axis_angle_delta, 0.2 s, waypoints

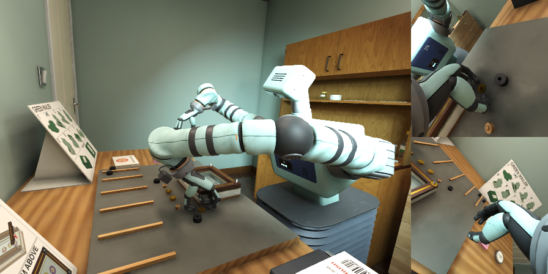R 491 -280 974, 1 0 -100, 100 0 1, 28, tips 13 19 104, 20 59 105, 5 60 105. L 570 72 837, 0 0 -100, 97 -24 0, 18, tips 13 -18 90, 14 -60 92, 5 -36 62. Base. Camera 783 514 1131, -43 -88 -19, -90 43 5

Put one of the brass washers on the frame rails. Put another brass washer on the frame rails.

right gripper: 2.8; thumb: 0.0 0.0 0.0; index: 0.0 0.0 0.0; middle: 0.0 0.0 0.0
left position: 0.0 0.0 -0.1; thumb: 0.0 0.0 0.0; index: 0.0 0.0 0.0; middle: 0.0 0.0 0.0
base: 0.0 0.0 0.0
